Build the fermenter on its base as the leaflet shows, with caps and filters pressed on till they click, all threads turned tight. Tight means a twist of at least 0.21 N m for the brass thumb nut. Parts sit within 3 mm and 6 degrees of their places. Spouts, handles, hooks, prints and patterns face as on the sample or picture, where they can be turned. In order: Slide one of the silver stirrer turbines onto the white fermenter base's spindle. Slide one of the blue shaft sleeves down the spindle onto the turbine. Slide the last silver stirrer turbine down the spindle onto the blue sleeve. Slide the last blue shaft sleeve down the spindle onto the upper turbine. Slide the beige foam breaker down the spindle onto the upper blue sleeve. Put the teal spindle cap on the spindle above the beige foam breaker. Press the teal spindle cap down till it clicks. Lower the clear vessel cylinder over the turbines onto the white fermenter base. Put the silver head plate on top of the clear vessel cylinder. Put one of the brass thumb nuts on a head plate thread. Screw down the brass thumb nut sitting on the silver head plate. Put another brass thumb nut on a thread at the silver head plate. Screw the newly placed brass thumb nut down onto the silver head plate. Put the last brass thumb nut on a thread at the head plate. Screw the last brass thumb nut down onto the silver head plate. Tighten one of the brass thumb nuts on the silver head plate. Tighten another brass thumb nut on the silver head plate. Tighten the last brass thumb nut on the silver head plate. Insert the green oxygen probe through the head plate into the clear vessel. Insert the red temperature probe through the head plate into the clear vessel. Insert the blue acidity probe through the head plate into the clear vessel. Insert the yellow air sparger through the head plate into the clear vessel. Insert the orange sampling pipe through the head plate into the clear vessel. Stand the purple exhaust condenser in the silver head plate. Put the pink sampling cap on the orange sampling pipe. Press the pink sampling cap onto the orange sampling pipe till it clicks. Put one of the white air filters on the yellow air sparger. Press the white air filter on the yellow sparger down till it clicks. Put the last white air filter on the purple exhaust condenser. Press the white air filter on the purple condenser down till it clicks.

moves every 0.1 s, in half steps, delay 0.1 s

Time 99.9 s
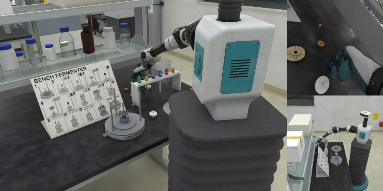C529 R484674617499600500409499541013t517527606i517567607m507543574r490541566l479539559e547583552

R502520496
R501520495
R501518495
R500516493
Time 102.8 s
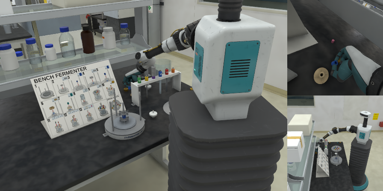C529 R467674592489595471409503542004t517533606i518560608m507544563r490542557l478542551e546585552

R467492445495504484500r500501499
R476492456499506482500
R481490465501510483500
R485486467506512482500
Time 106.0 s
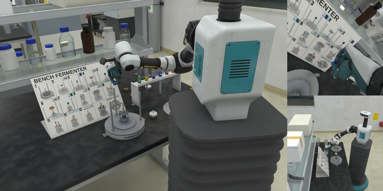C529 R456636532505600500438503578004t517533606i518560608m507545563r490543556l478542551e543611537

R452474440496460505500
R450476441495460503500
R450480441497460502500
R449482440497458502500
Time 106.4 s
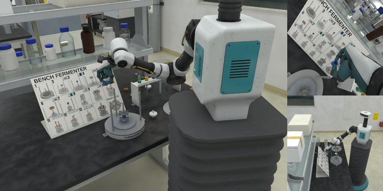C529 R445631520502600498416503555004t517533606i518560608m507545563r490543556l478542551e532623523

R448484438497458502500
R446484434498458501500
R441488430499460503500
R436490426501460502500
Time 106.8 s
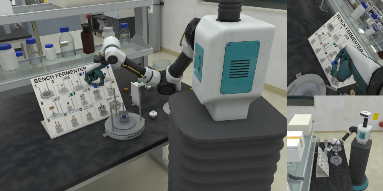C529 R434628507502600497404503529004t517533606i518560608m507545563r490543556l478542551e519628507

R431492425503460501500
R424494425503460501500
R425494426501462502500
R433490433502468503500
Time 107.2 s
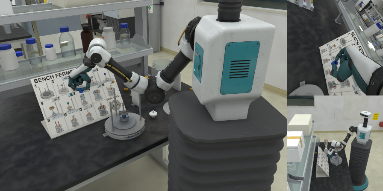C529 R419628492503600499400503502004t517533606i518560608m507545563r490543556l478542551e505626489

R449482447500478504500
R469474460500488504500
R485476476500494504500
R495484489500498504500
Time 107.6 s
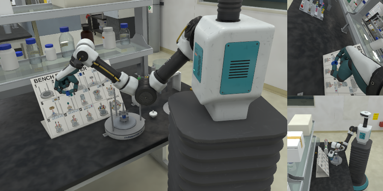C529 R411624484501600500400501491004t517533606i518560608m507545563r490543556l478542551e498622481

hold
hold
hold
R502496496
hold
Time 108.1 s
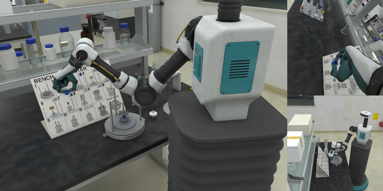C529 R410624484500600500400500491004t517533606i518560608m507545563r490543556l478542551e498622481

B495497501
B486493502
B475488504
B467483505
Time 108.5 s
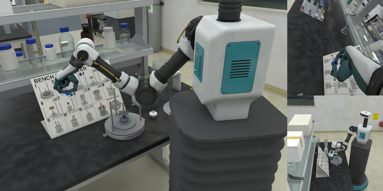C529 R414624485500600500401500490004t517533606i518560608m507545563r490543556l478542551e503622484

B460479506
B457478506
B456477507
B459478507
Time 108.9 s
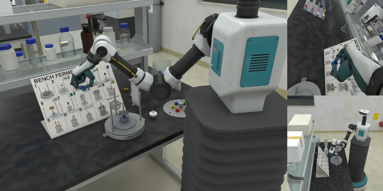C529 R431623495499600499401499488004t517533606i518560608m507545563r490543556l478542551e518622494

Rt500505498i501493496 B464481506
B471485504
B480490503
B490495502
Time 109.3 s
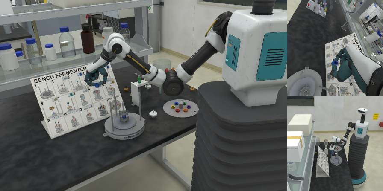C529 R443623501499600499401499487004t517532606i518560608m507545563r490543556l478542551e529622500

B497497505
B500494513
B499492519
B499494513
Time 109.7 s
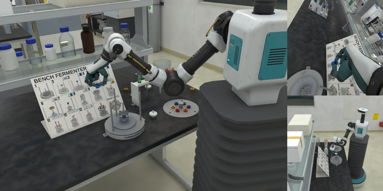C529 R441623497500600500401500484004t517532606i518560608m507545563r490543556l478542551e529622500

hold
hold
hold
hold
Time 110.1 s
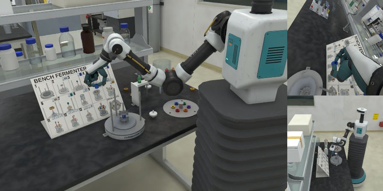C529 R441623497500600499402499483004t517532606i518560608m507545563r490543556l478542551e528622501

hold
hold
hold
hold
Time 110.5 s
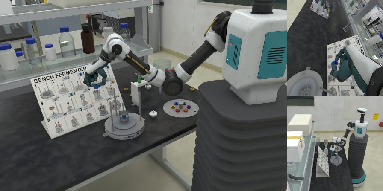C529 R441624498500600499402500483004t517532606i518560608m507545563r490543556l478542551e528622501

hold
hold
R514488496500494500500
R526480496499486498500
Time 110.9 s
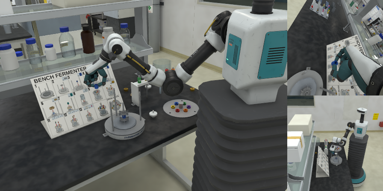C529 R441624497500600499402500482004t517532606i518560608m507545563r490543556l478542551e528622501

R537482496499478498500
R548492494498472497500
R559500492496468498500
R565504491496464498500
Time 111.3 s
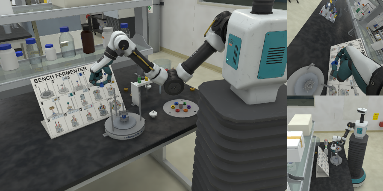C529 R450622496501600498407501464004t517532606i518560608m507545563r490543556l478542551e531624508

R571510490496462498500
R573514489498462497500
R574518488498462497500
R576522487497462495500
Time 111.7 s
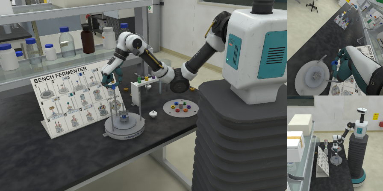C529 R462624495503600498417501444004t517532606i518560608m507545563r490543556l478542551e538627517

R581526486495460496500
R583530487495460496500
R584534489498462497500
R586542487498462497500
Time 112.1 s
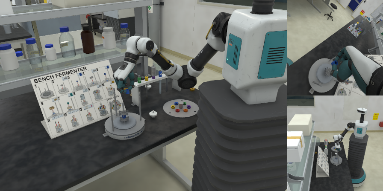C529 R480631493507600497438502422004t517532606i518560608m507545563r490543556l478542551e552628534

R587552489498462497500
R586562492498462497500
R581570498497466499500
R575578504498470501500
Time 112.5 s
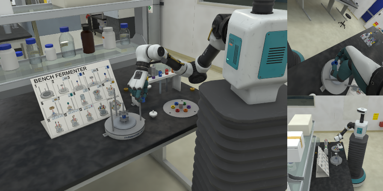C529 R497643491508600498460502409004t517532606i518560608m507545563r490543556l478542551e567626545

R571584508499476503500
R567586511500482504500
R560586510500488507500
R554586512501492509500
